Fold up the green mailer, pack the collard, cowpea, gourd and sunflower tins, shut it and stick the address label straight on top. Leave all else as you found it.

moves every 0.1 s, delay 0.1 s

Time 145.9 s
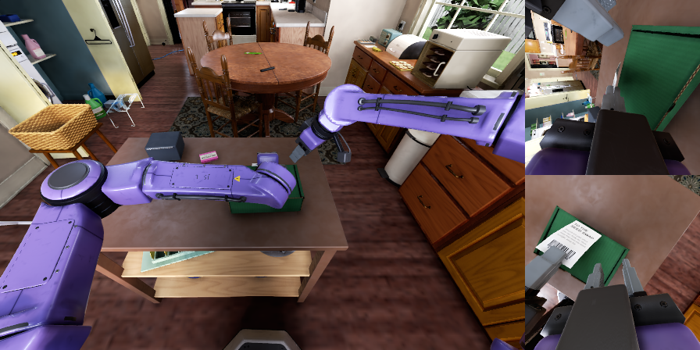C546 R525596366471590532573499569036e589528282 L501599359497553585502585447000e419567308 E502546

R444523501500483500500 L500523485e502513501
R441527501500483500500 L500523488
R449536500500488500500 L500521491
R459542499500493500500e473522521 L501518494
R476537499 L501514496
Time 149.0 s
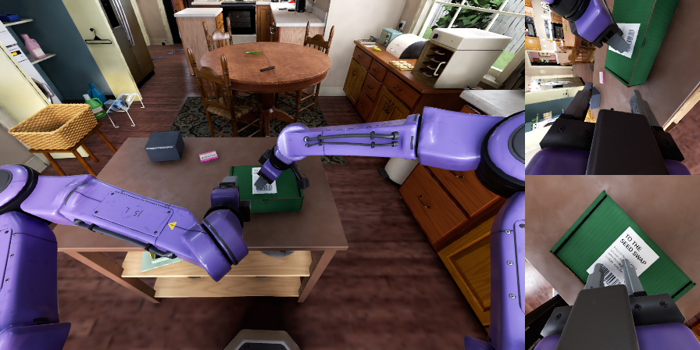C546 R498615357464590524554499584036e576534293 L480594328496553585502585447070e400562299 E502546

R500503500
R500505501
R500505500501501500500
R500505500502501500500 L500501500
R500505500503500500500
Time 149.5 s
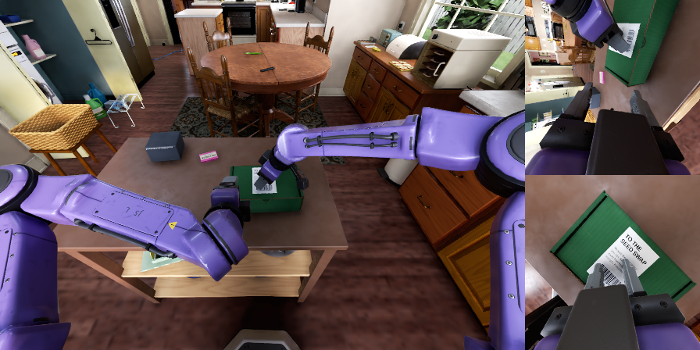C546 R498616358464590526554497584036e575533293 L480594328496553585502585447070e400562300 E502546

R500505500503500500500
hold
hold
hold
R500494500
R502482500500500499534
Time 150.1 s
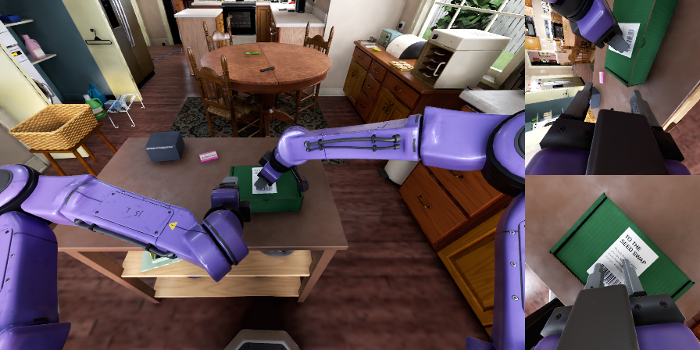C546 R498615357464589528555495584036e576532292 L480595328496553585502585447070e400562300 E502546

R512472499
R524469495
R537473492e535494482
R544477492
R548480492
